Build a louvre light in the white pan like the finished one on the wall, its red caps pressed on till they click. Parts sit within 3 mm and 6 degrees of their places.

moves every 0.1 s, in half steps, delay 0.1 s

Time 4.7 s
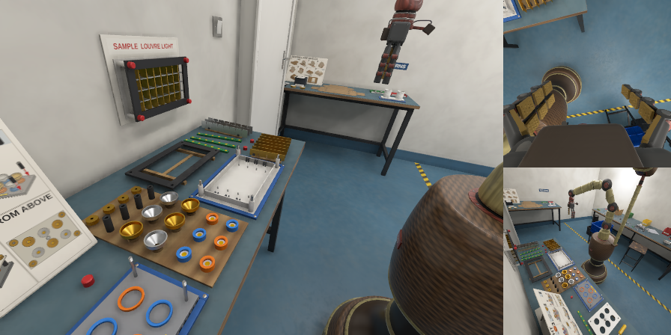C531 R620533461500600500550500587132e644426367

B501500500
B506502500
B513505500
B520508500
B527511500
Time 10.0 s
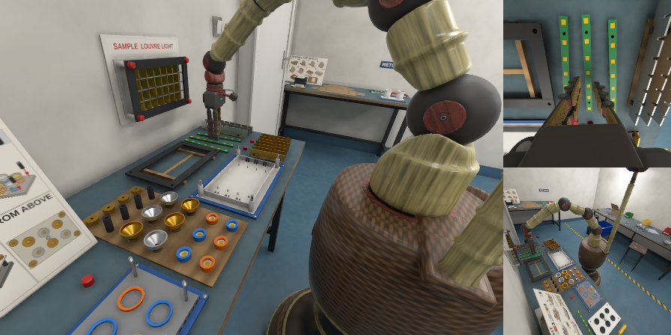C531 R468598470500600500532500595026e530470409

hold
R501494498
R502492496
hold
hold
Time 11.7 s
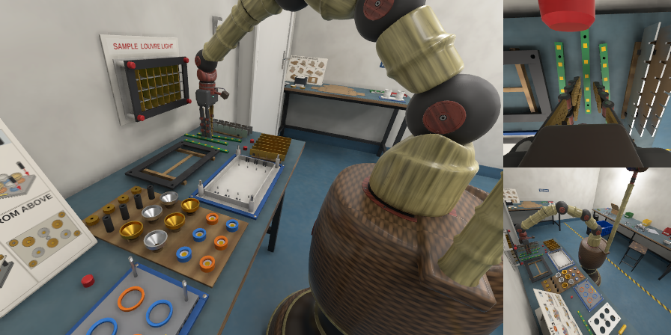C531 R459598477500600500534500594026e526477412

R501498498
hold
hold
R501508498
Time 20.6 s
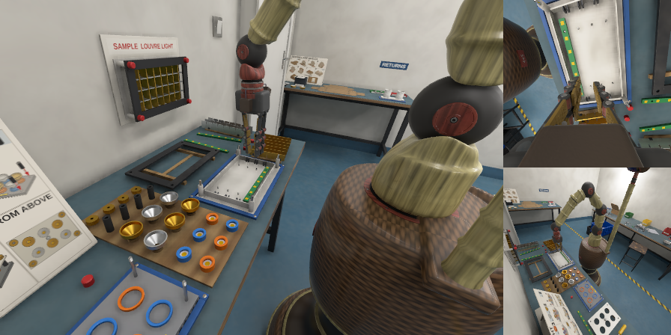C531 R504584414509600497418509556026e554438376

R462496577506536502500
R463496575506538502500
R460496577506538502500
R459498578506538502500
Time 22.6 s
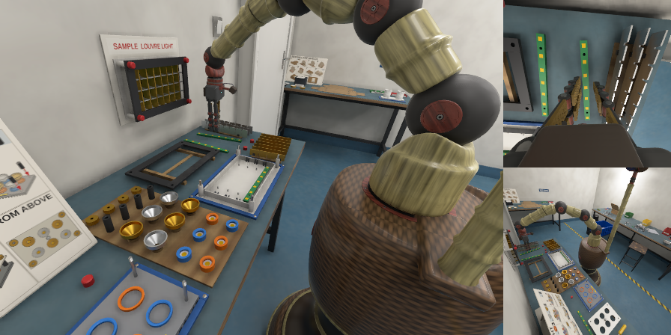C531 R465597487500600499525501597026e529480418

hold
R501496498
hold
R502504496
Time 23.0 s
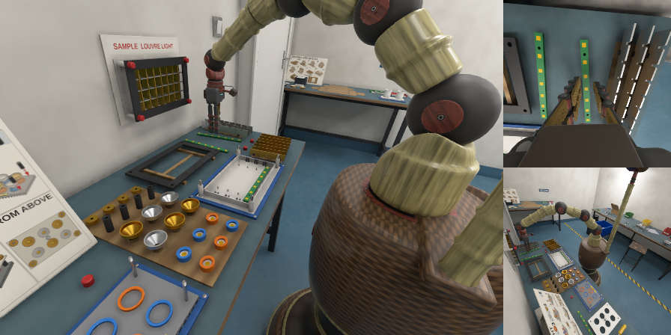C531 R465598487500600500524500597026e529480418

R503514493502500501500
R501524492
R501526494
R501520498
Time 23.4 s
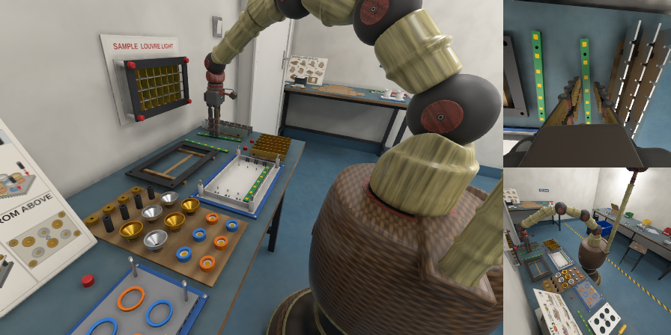C531 R465602486499600500524500597026e528482418

hold
hold
R502496496
R502496496500500500474
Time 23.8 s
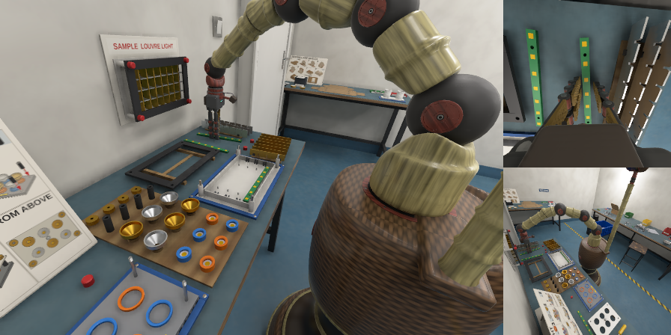C531 R465604487499600501524500597026e528482419

hold
hold
hold
hold
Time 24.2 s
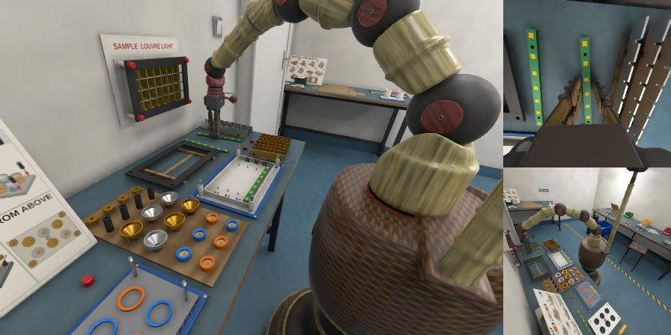C531 R465604487499600500524500597020e528483419

hold
hold
hold
hold
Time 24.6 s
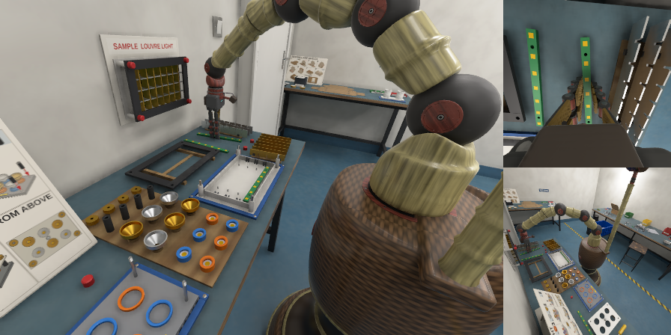C531 R465604487499600500524500597015e528483419

hold
R501490498
R501476498
R501456498
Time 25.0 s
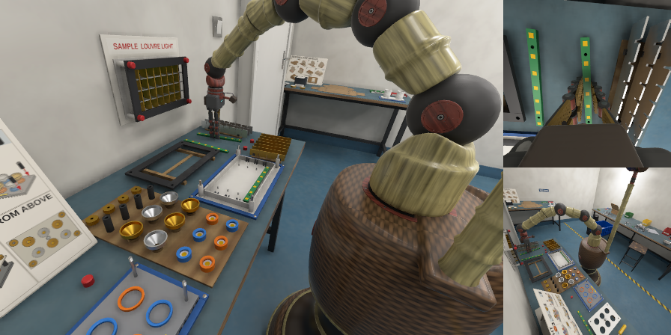C531 R465603487499600500524500597015e528481418

R502436496
R503420488500496500500
R507410475500488500500
R511424455501480503500
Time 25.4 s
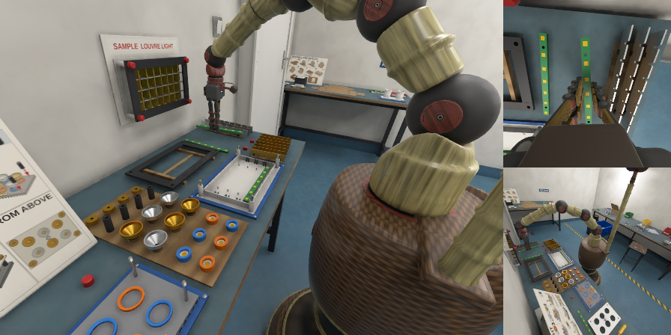C531 R465589485499600501522499598015e531471414

R516456437501470503500
R521484426502464501500
R520496424500464500500
R518496423499464502500
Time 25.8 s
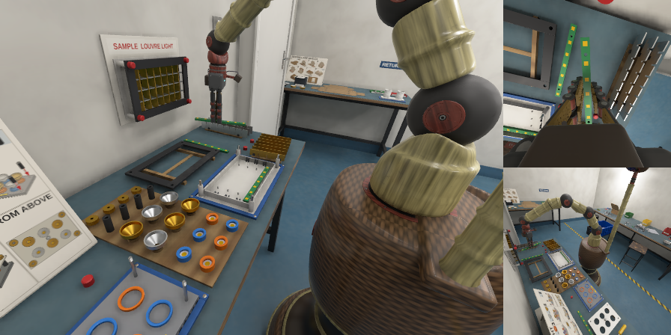C531 R469582472497600502499498600015e536459404

R519496426501464503500
R521496426502464501500
R520496424502464501500
R519496426501464503500
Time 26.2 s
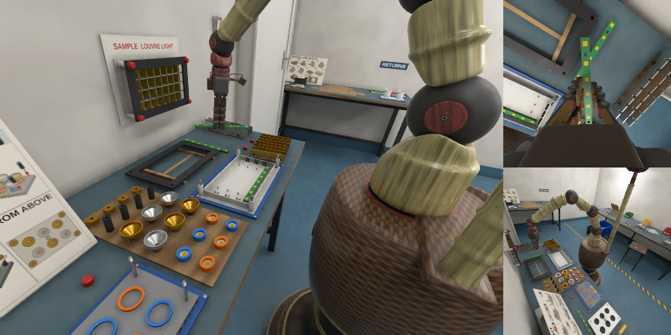C531 R473582456495600503473496596015e541451395

R519496426501464503500
R521496426502464501500
R521496426504464502500
R520496424504464502500
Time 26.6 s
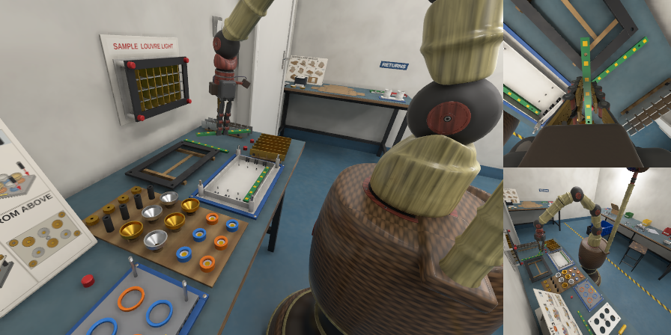C531 R477582440493600503448494585015e546445385

R520496424502464501500
R521496426502464501500
R520496428502464501500
R521498426502464501500
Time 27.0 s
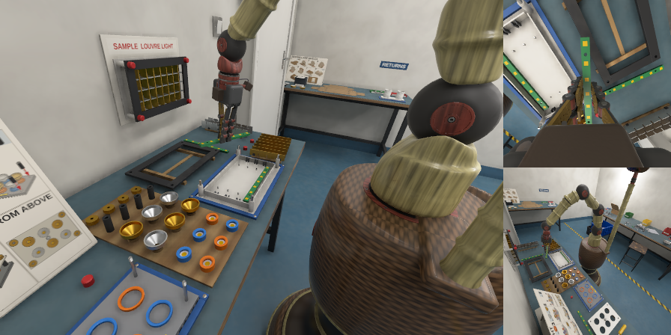C531 R482582424491599504427490568015e551440376

R521496426504464502500
R520504428504464502500
R520520428504466502500
R516542444502472501500
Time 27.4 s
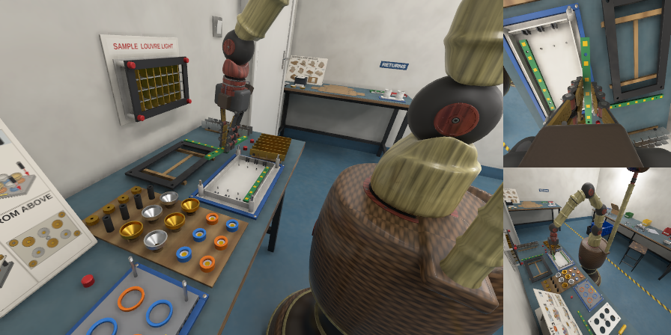C531 R486583408489599505412488545015e555437368

R512566468500484500500
R506568487500494500500
R503550497
R503524499
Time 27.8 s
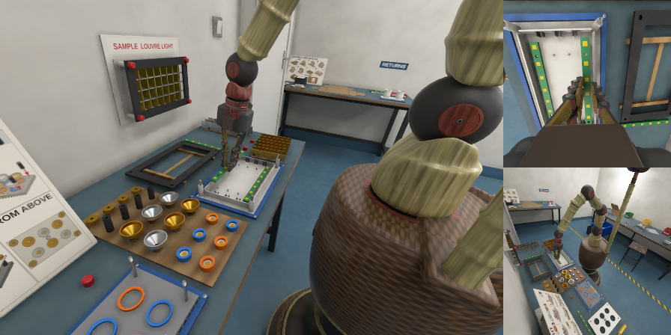C531 R487596401489599505407488535015e548443370

R504506500499500502500
hold
hold
hold
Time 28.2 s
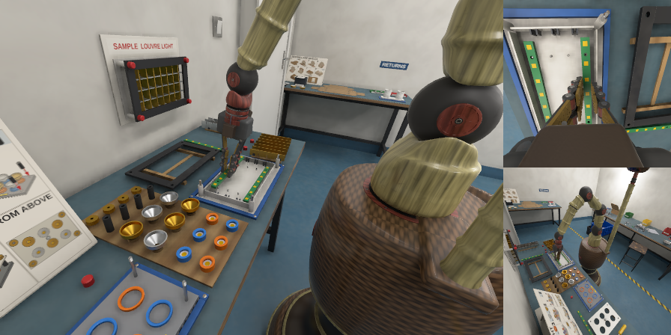C531 R487599401488599504407487535015e548443371

R502498501
hold
R504504502
R504512502502500501500
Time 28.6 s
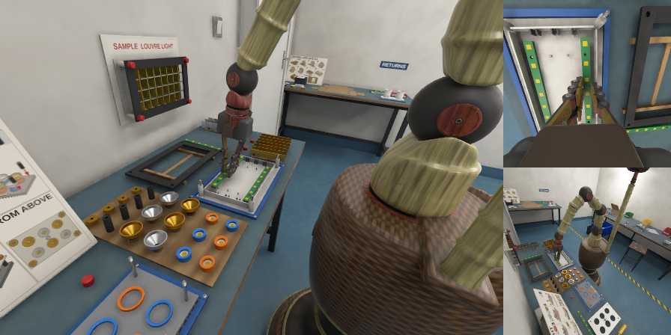C531 R487599401488599504407487535015e547444371

R502514501
R502510501
R502508501
R504506500
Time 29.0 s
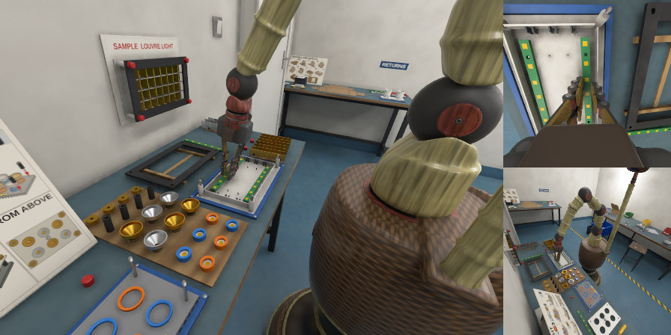C531 R487602402488599505407487535015e545445372

R503504499
R502502501
hold
hold
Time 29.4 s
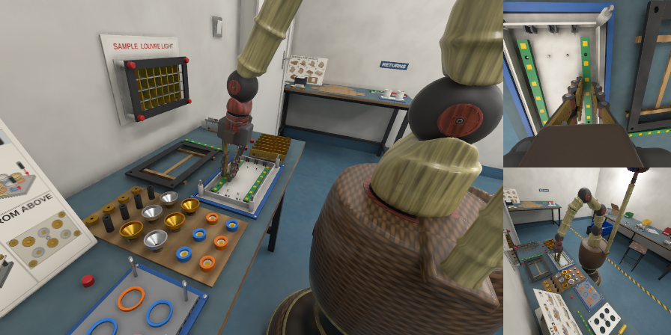C531 R488603401488599505407487535015e545446372

R502498501500500500510
R502498501500500500506
hold
hold
hold
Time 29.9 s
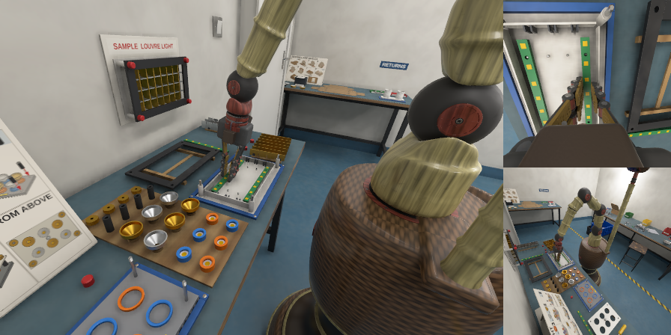C531 R488603401488599505407487535020e545446372

hold
R502490501
R504476500
R503450497
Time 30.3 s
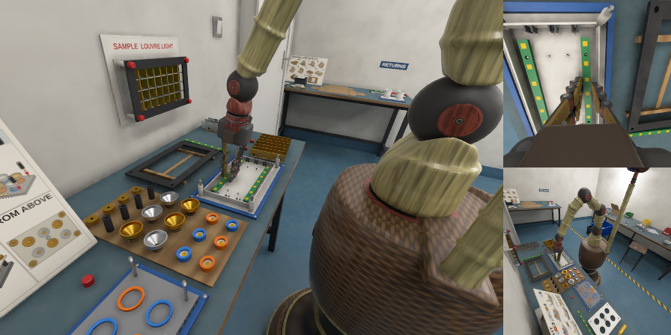C531 R488602401488599505407487535020e546444371

R502426494
R491420476500500500505
R473432447499500497500
R455456422
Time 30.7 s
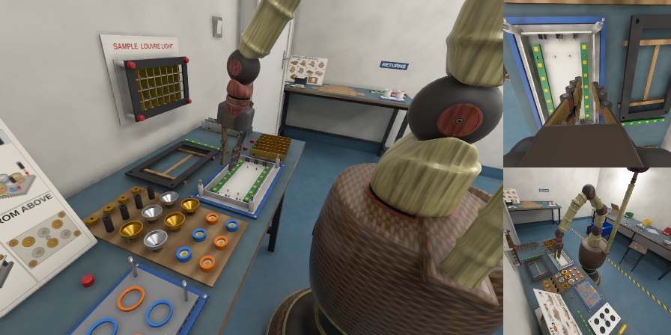C531 R486588397487599505407486535021e554437364

R446480409497500497500
R446494403
R446498403496500498500
R447498401496500498500
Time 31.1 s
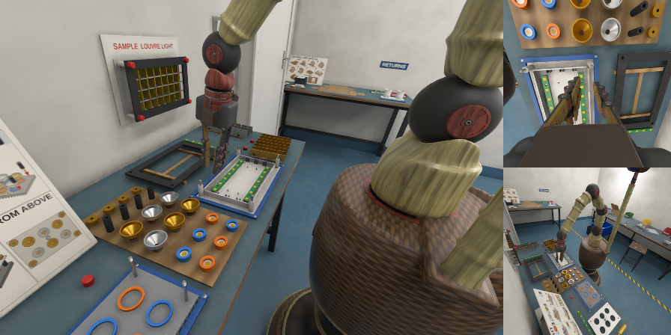C531 R475584378490599505407489535026e549437357

R447498401
R445498402498500499500
R445498402496500498500
R445498400496500498500
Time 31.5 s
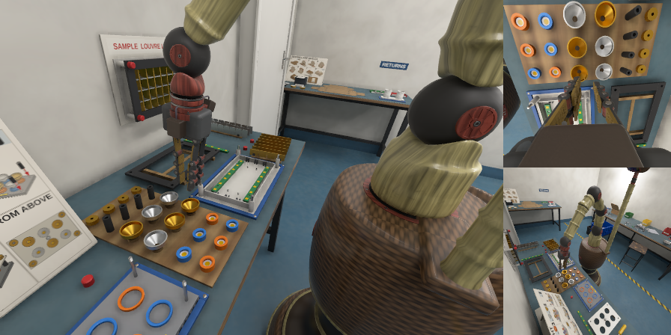C531 R463584357492600504407491536026e541441348

R447498401496500498500
R445498402
R445498402498502499500
R447498401497502497500
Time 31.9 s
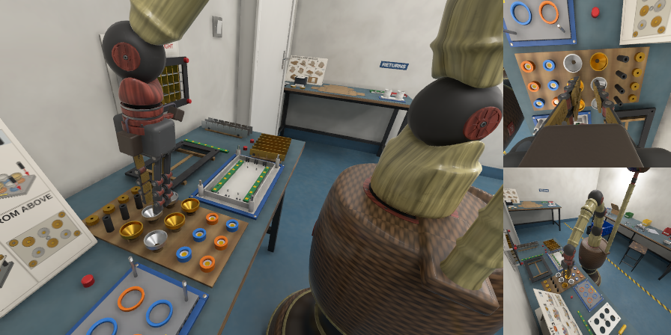C531 R451584335493600503407493536026e532445339

R446498403
R446498403
R446498403496500498500
R446498403
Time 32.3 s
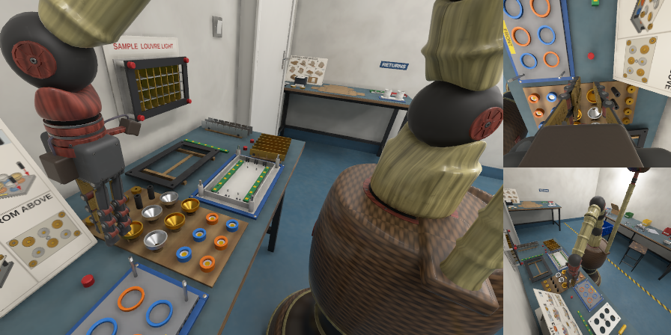C531 R439584314496600503407495537026e522453330

R446498403
R446496403498500499500
R446496403
R447500405496500498500
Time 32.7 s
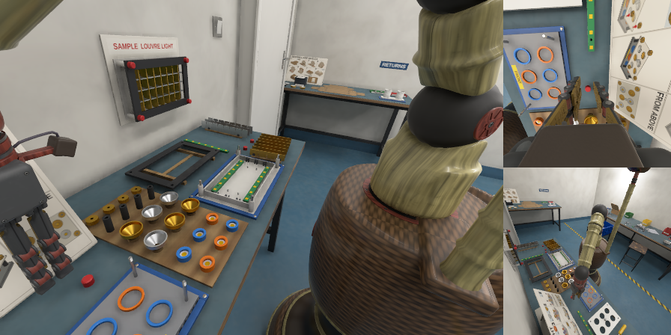C531 R427584292498600502407497537026e513463319

R447504405
R455522417
R467552440497502501500
R484562467
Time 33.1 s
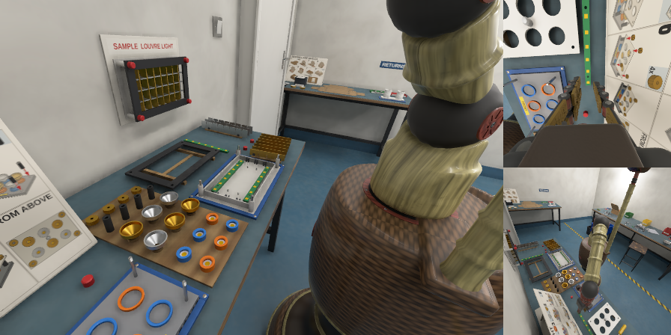C531 R416588273499600501407499537026e504478309

R494550489
R502526501
R505510504
hold
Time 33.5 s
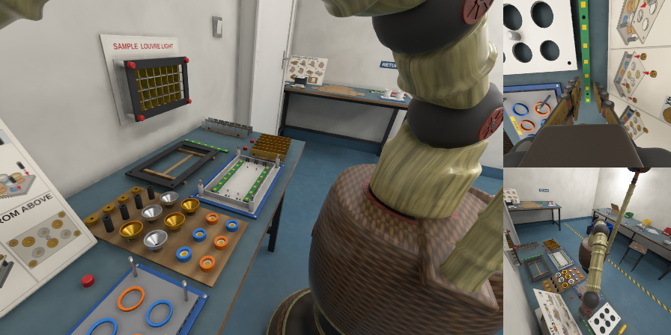C531 R414598270499600500407499538026e502483308

hold
R503508497
R504518495501498498500
R505526498
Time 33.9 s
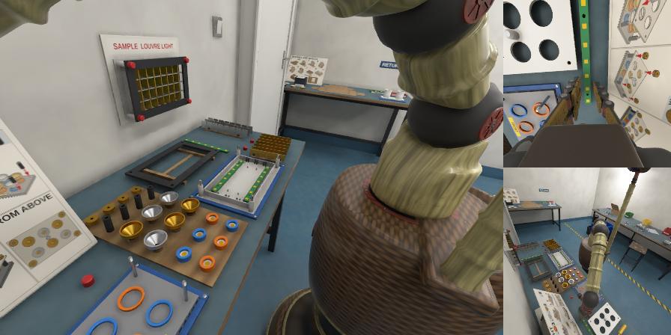C531 R414600270499600500407499538026e502485307

R502522501
R504512502
hold
hold
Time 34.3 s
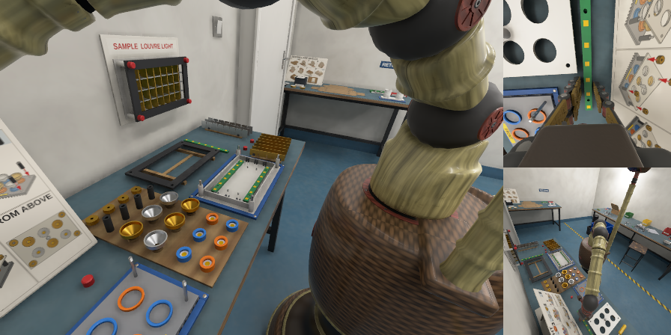C531 R414604269500600500407500537026e501487307

R502496501499500502474
hold
hold
hold
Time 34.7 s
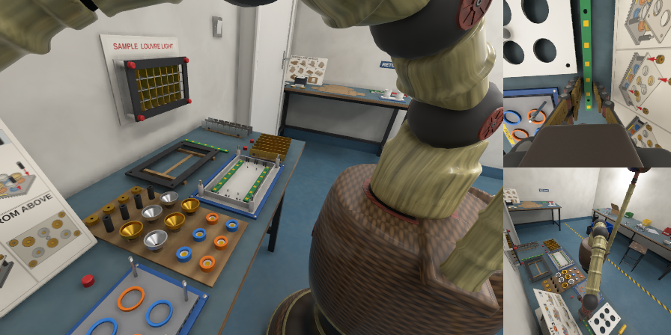C531 R414604270499600500407499537026e501487307

hold
hold
hold
hold
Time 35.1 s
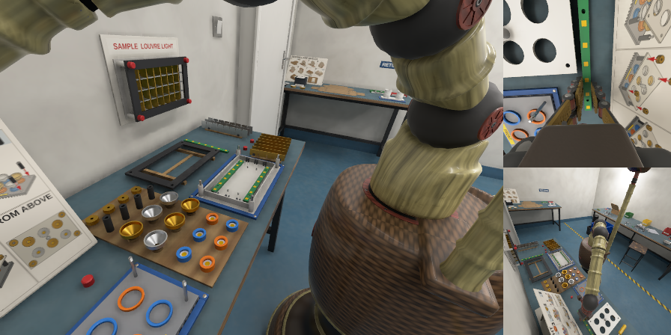C531 R414604270499600500407499537015e501487307

R504492502
R504480502
R502464501
R503440499
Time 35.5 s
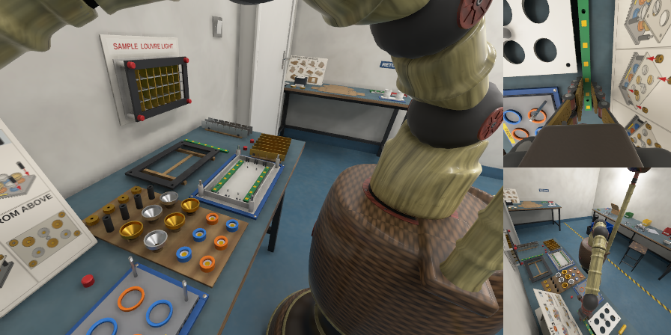C531 R414602270499600500407499537015e502485307

R507420505
R517410525
R531416548
R546444575
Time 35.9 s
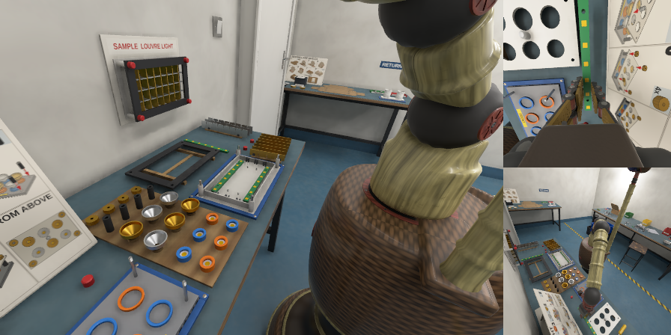C531 R416586273499600500407499537015e508472312

R557476590
R561496596
R561496596
R561496596
